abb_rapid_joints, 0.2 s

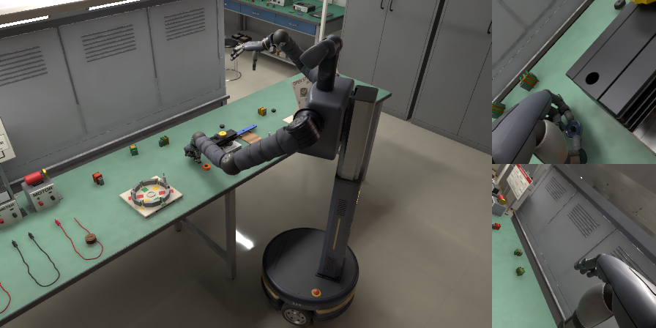R joints 79 57 -36 128 62 -91 39, 499 -221 1245, 42 1 -91, 87 27 41, 96, tips 15 -12 123, 21 106 124, 4 106 125, -13 107 122, -28 104 102. L joints 54 13 -65 58 54 -46 -1, 660 26 780, 0 0 -100, -77 64 0, 14, tips 17 -26 107, 17 -65 108, 6 -44 70, -10 -40 62, -21 -40 56. Torso joints 704. Base. Camera -210 1504 1997, 30 -75 -59, -93 -38 1
T_ROB_R: MoveAbsJ [78.7,56.7,-35.8,128.3,62.2,-91.2,39.5], vmax, fine, tool0;
T_ROB_R: g_MoveTo 96.0;
T_ROB_R: Set_thumb [15.0,-12.0,123.1];
T_ROB_R: Set_index [21.1,105.7,124.2];
T_ROB_R: Set_middle [4.0,106.3,125.3];
T_ROB_R: Set_ring [-12.5,106.7,121.6];
T_ROB_R: Set_little [-28.1,104.4,102.2];
T_ROB_L: MoveAbsJ [54.3,13.4,-64.6,57.8,53.6,-46.4,-1.2], vmax, fine, tool0;
T_ROB_L: g_MoveTo 13.6;
T_ROB_L: Set_thumb [17.3,-26.0,106.9];
T_ROB_L: Set_index [17.4,-65.5,107.9];
T_ROB_L: Set_middle [6.1,-43.6,69.5];
T_ROB_L: Set_ring [-9.8,-39.9,62.0];
T_ROB_L: Set_little [-20.8,-39.9,55.8];
Set_torso [703.9];
Set_base [0.0,0.0,0.0];

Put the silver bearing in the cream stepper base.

T_ROB_R: MoveAbsJ [78.7,56.8,-35.8,128.4,62.2,-91.1,39.5], vmax, fine, tool0;
T_ROB_L: MoveAbsJ [54.9,14.1,-64.3,59.6,53.4,-47.9,-0.2], vmax, fine, tool0;
T_ROB_L: g_MoveTo 0.0;
T_ROB_L: Set_thumb [17.3,-33.7,103.6];
T_ROB_L: Set_index [18.6,-56.4,103.8];
T_ROB_L: Set_middle [6.1,-43.6,66.6];
T_ROB_L: Set_ring [-9.8,-39.9,59.0];
T_ROB_L: Set_little [-20.8,-39.7,53.8];
